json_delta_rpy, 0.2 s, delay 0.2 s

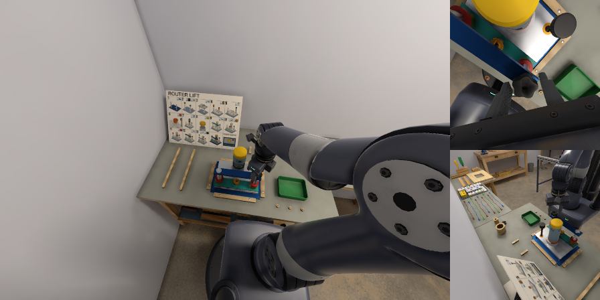R 330 79 170, 0 0 -100, 82 -57 0, 47. Base. Head 9 52. Camera 15 165 707, 61 9 -79, 15 -99 0

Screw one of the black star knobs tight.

{"arm": {"position": {"x": 0.3, "y": -0.1, "z": 0.8}, "rotation": {"roll": -0.1, "pitch": 0.0, "yaw": 24.8}}}
